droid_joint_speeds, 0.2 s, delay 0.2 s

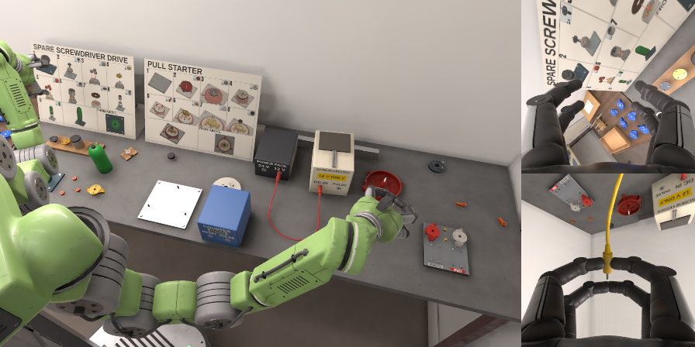R joints 48 9 67 65 71 -109 -80, 575 -528 334, 86 -8 -51, 9 100 0, 5, tips 19 -11 130, 18 10 130, -18 5 129, -18 -5 129. L joints 57 11 46 92 124 146 119, 384 637 246, 38 49 -79, -49 -62 -62, 75, tips 18 46 147, 18 -45 147, -18 -46 147, -18 45 147. Torso joints 636. Base. Camera 80 -572 981, 48 39 -79, 62 -79 -2

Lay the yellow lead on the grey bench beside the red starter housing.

[-0.34, -0.02, -0.28, -0.05, -0.32, 0.22, -0.21, 1.00, 0.000, 0.000, 0.000, 0.000, 0.000, 0.000, 0.000, 0.000, 0.000, 0.000, 0.000, 0.000, 0.01, -0.01, 0.01, 0.00, 0.00, 0.01, -0.01, 0.40, 0.000, 0.000, 0.000, 0.000, 0.000, 0.000, 0.000, 0.000, 0.000, 0.000, 0.000, 0.000, 0.000, 0.000, 0.000, 0.00]
